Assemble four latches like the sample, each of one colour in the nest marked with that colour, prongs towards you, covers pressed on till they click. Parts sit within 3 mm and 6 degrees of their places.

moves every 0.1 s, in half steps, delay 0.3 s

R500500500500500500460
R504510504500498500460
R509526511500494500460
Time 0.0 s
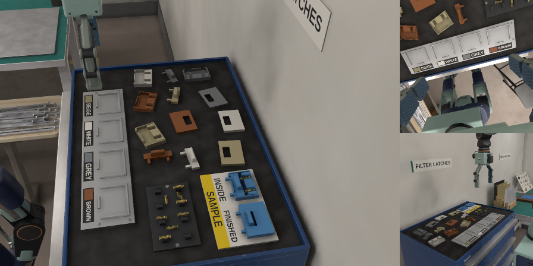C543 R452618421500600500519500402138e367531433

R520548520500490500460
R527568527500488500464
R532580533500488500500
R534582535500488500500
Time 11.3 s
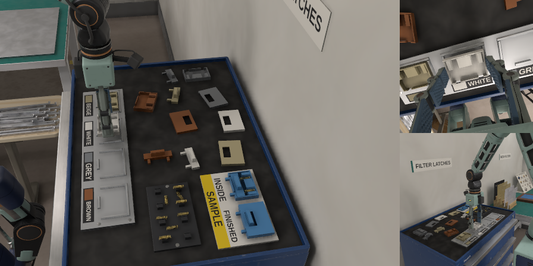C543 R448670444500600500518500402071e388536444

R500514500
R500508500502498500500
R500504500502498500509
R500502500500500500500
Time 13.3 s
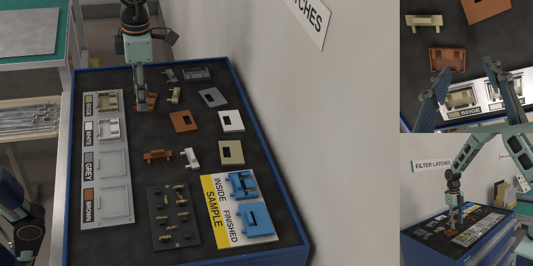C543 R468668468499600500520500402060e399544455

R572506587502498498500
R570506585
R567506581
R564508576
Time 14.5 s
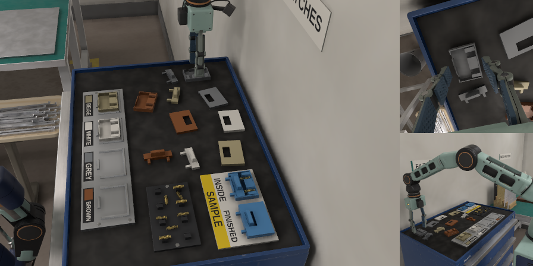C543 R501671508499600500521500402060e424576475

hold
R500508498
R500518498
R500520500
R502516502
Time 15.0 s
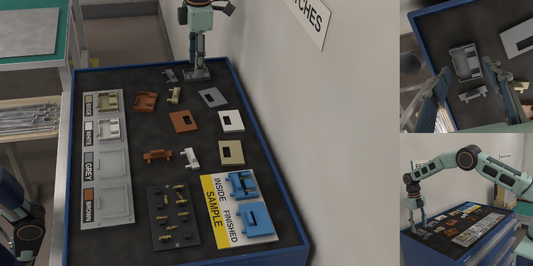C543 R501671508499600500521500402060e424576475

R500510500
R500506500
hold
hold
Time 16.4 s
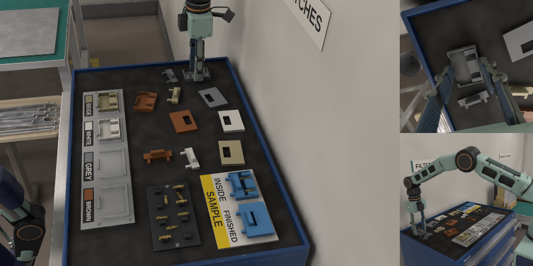C543 R501676508499600500521500402049e425578476

R472486449500470500500
R462494432500466500500
R460498424500464502500
R459498422500464502500
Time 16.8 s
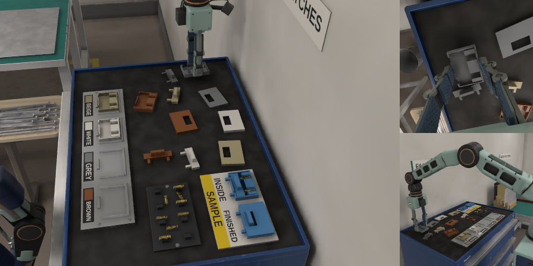C543 R499669504499600500529500404049e422572473

R460500424500464502500
R460498424500464500500
R460498424498464500500
R459498422498464502500
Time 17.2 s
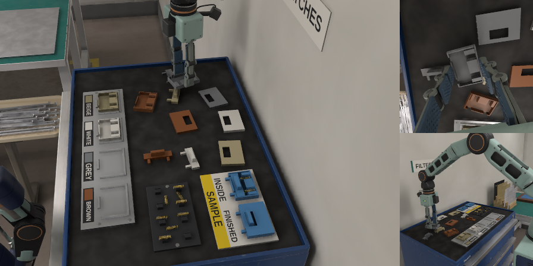C543 R491668489499600500553501415049e417560464

R460500424500464502500
R460500424500464500500
R460498424498464500500
R460498424498464502500e474476467
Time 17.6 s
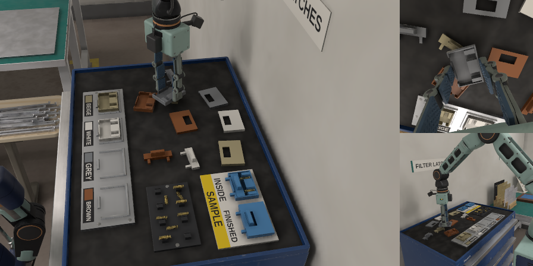C543 R482668472500600500574501433049e411551454

R460500424500466502500e474478469
R459502422500464502500
R460500424500464500500
R460500426500464500500
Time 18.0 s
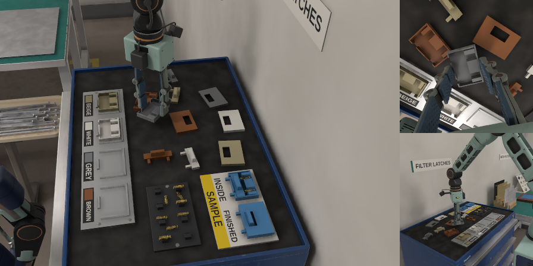C543 R473668455500600500589500455049e405545445

R458502424498464500500
R460502426498464502500
R462502426500464502500
R464502431500466500500
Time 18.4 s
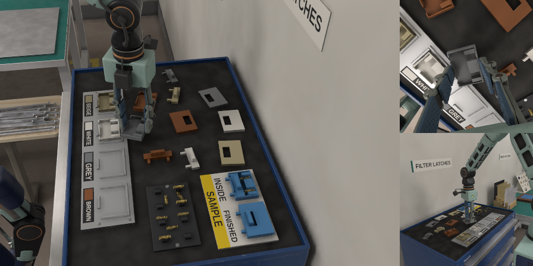C543 R465668438500600501598500481049e399540437

R472504445498470500500
R480504464498476500500
R490504481
R497500494500496500500
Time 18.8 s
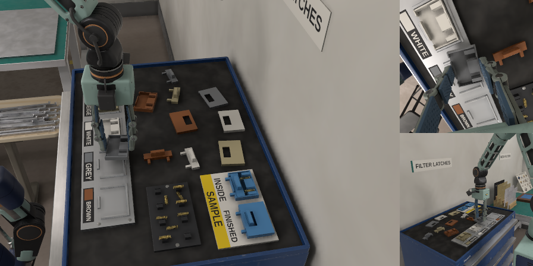C543 R456669423500600501600500508049e394538430

hold
hold
R502510500498502500500
R504520500
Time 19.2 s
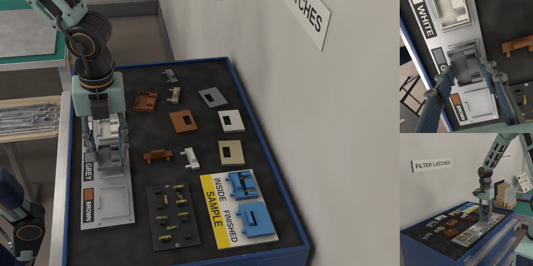C543 R453669417500600500598500519049e392538428

R502520500
R502514500
R500508500
R500504500500500500509
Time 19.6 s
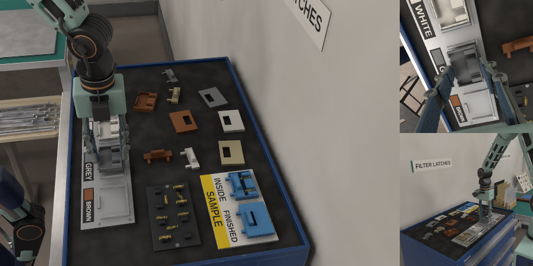C543 R454671418500600500598501518049e394538428

hold
hold
hold
hold
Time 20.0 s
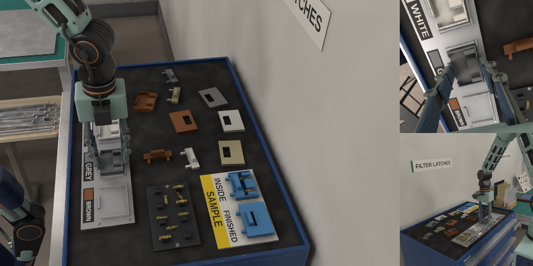C543 R454674417500600499598501518050e396539427

hold
R500484500
R500472504
R504476522500504500500
R511488543500508500500
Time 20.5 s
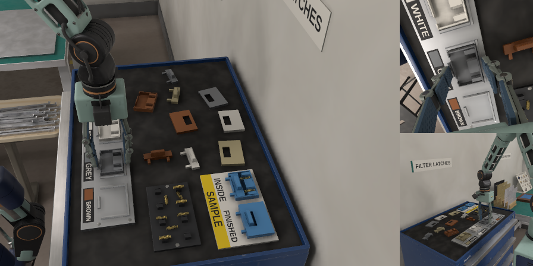C543 R454673417499600499598501518058e396539427

R520494574500512500500
R525494598500514500500
R526498612500514500500
R526500614500514500500
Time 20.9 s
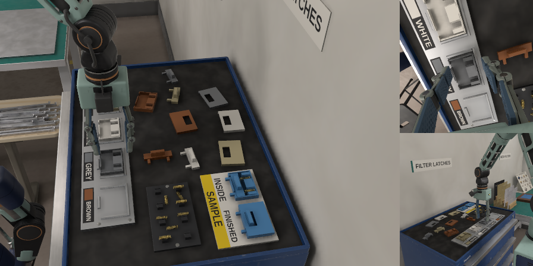C543 R456669424500600499599500514058e393538430

R526504612502514500500
R526506608502514500500
R525508606502514500500
R525510602502514500500
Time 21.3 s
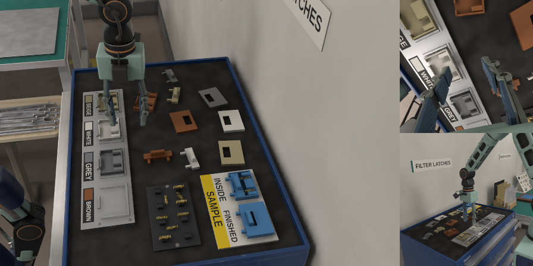C543 R461668448499600499600501504058e397539438

R519510578502512500500
R512508553502510500500
R507506525
hold
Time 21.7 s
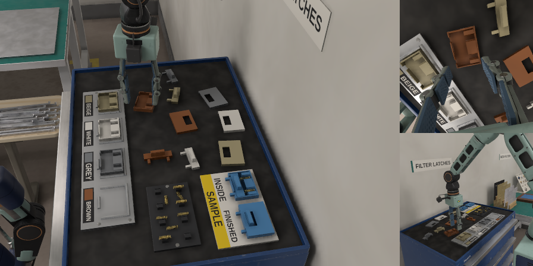C543 R466670470499600499600501493058e403544447

hold
hold
hold
R500508500
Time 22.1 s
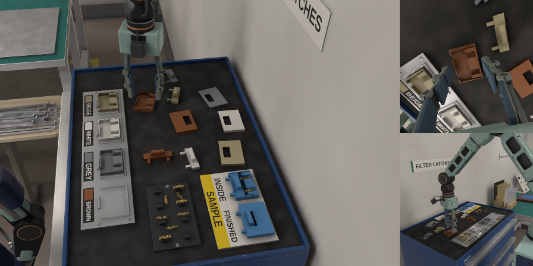C543 R468671475499600500599501490058e405546450

R500516500
R500518498498500500500
R500516498
R500512500
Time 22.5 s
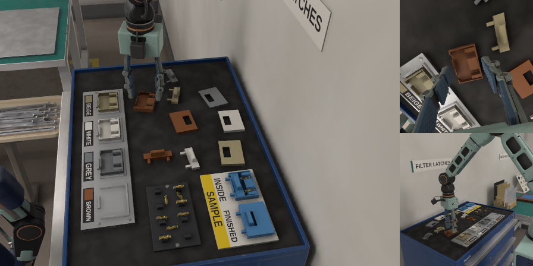C543 R468672475499600500599501490058e405546450

R500506500
R500502500
hold
R500500500500500498488
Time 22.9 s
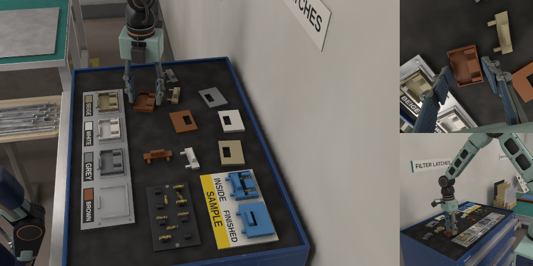C543 R468676475499600499599501490058e407547451

hold
R500500500500500500500
hold
hold
hold
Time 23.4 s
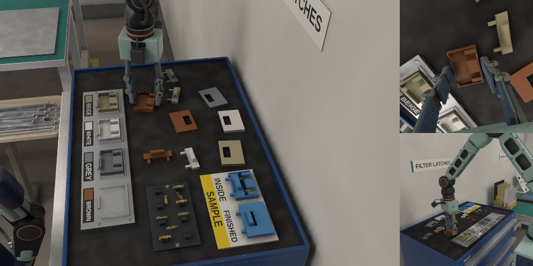C543 R468676475500600499599500490049e407547451

R498486500
R498474496
R498468480500498500500
R496470460500494500500
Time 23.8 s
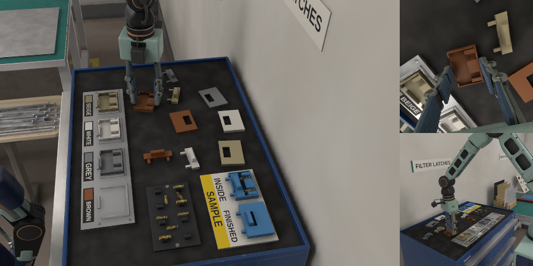C543 R468676475500600499599500490049e407547451

R493480434500492500500
R490492411500492500500
R491500400500492502500
R491500400500490502500
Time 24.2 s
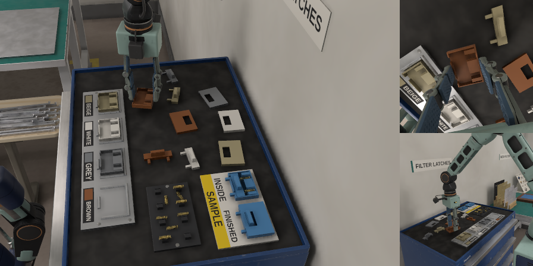C543 R467670471500600499600500492049e403544448

R489500401500490500500e487490469
R489498401500492500500
R489498401498492500500
R489498399498490500500
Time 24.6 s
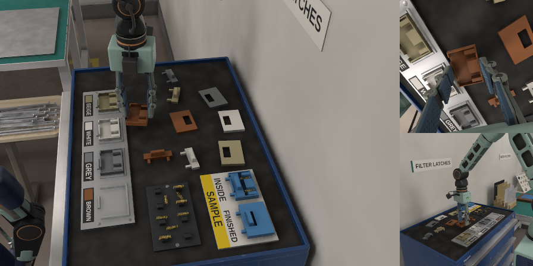C543 R465669450499600500600501499049e400541439

R489500401498490500500
R489500401498492500500
R489502401500492500500
R489502403500490500500
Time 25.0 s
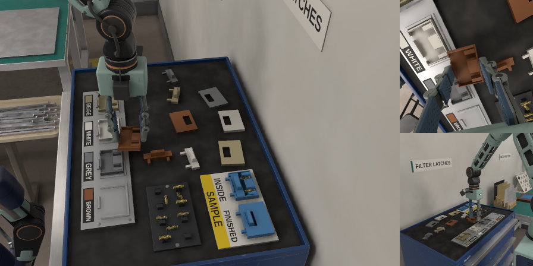C543 R463668429500600500600500506049e398540432

R489502403498490500500
R490502411498492500500
R493504432498492500500
R495506452498494500500
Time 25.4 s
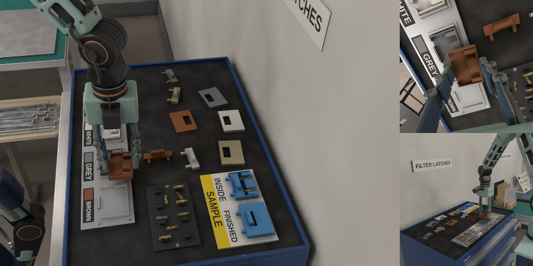C543 R461669407500600500599500513049e398540424

R499504476
R499500492500500500500
hold
hold
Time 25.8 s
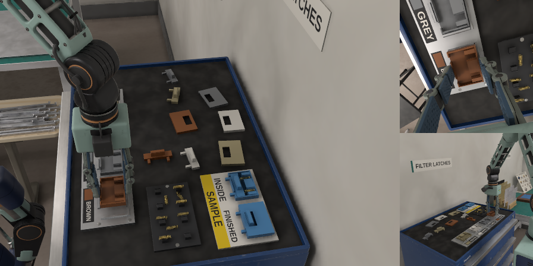C543 R459669391500600500598500518049e398542417

R500512500
R500520500
R500520500
R502512500
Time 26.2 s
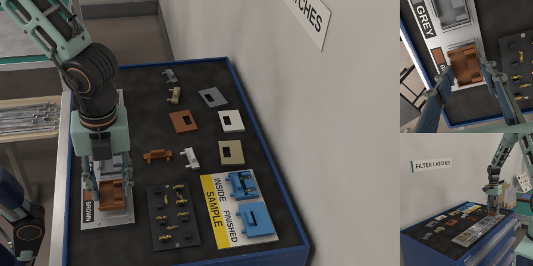C543 R459669390500600500598500519049e398542417

R500508500
R500504500500500498509
hold
R500500500500500500500
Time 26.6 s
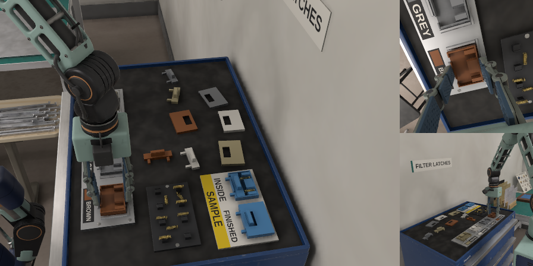C543 R459673390500600500598501518049e401543416

hold
hold
hold
R500484500
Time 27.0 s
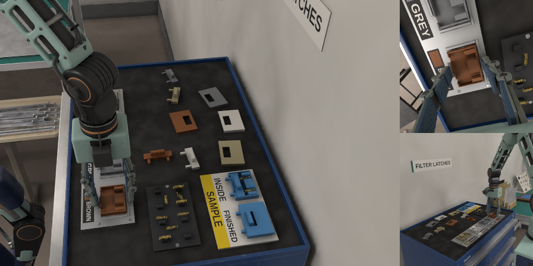C543 R459674390500600500598500518058e401543416

R502470500500500500474
R513476491
R528490477
R546498461
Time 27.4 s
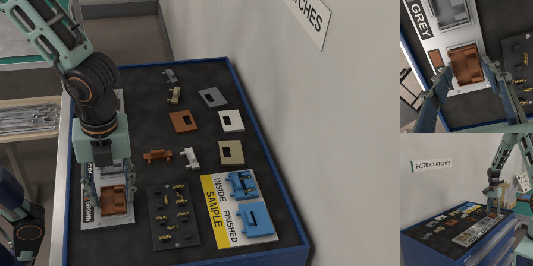C543 R459673390500600500598500518058e400543416

R559496451
R567498447
R568500444500502500500
R564504445
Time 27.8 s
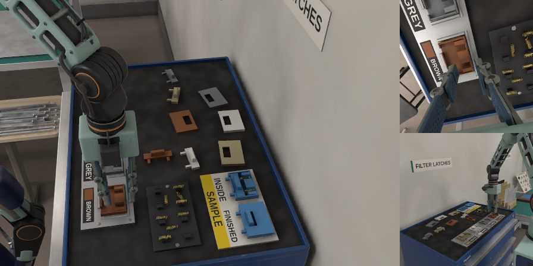C543 R465669386500600500598500519032e402545414

R559506449
R546506463
R533506474
R517502486
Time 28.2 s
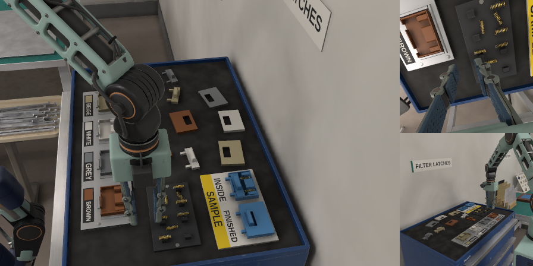C543 R479669374499600500598501518032e412554407

hold
hold
hold
R500504500
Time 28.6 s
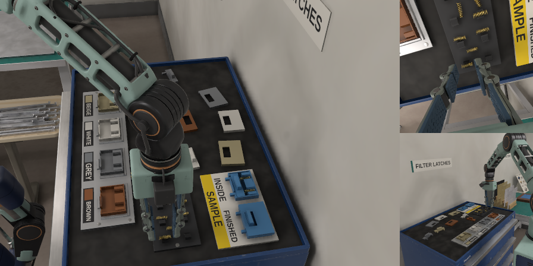C543 R487670368499600500598501518032e418561403

R502506500
R500510500
R500514500
R500512500
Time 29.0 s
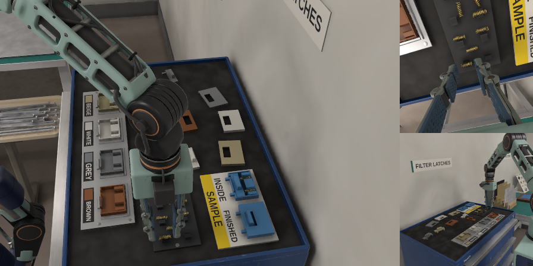C543 R487670368500600500598500518032e417561403

R500508500
hold
hold
R500500500500500500489
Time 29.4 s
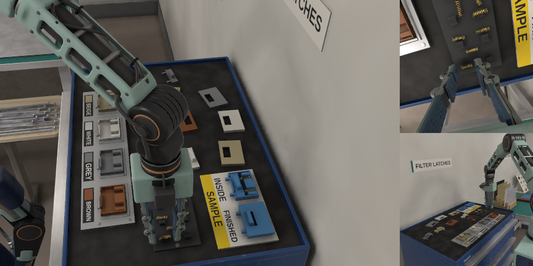C543 R487673368500600500598500518032e418562403

hold
hold
hold
hold
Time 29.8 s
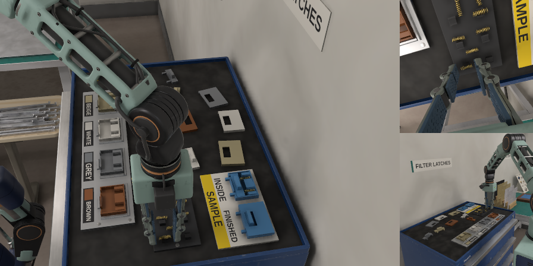C543 R487673368500600500598500518030e418562403

hold
R500486500
R498474502e493488513
R487476513500500496500
R473490527501500492500
